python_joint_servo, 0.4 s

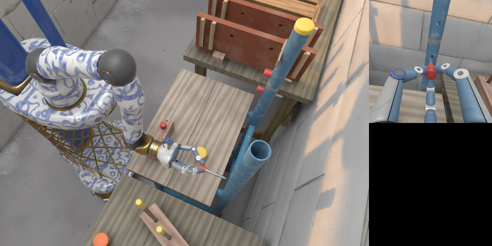R joints -5 59 -15 123 -5 -92 123, 643 -44 975, 100 4 0, 4 -94 -35, 17, tips 0 -16 145, 15 8 145, -14 9 145. Torso joints 588. Base. Camera 714 -296 1869, -19 38 -90, 90 43 -1
arm.servo_j([-0.084, 1.026, -0.255, 2.151, -0.088, -1.613, 2.145])
arm.gripper.move(0.017)
arm.move_thumb(0.000, -0.016, 0.145)
arm.move_index(0.015, 0.008, 0.145)
arm.move_middle(-0.014, 0.009, 0.145)
torso.move(0.588)
base.move(0.000, 0.000, 0.000)

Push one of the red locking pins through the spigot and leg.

arm.servo_j([-0.091, 1.049, -0.264, 2.093, -0.075, -1.586, 2.154])
arm.gripper.move(0.018)
arm.move_thumb(0.000, 0.010, 0.129)
arm.move_index(-0.017, -0.011, 0.119)
arm.move_middle(0.018, -0.009, 0.120)
torso.move(0.589)
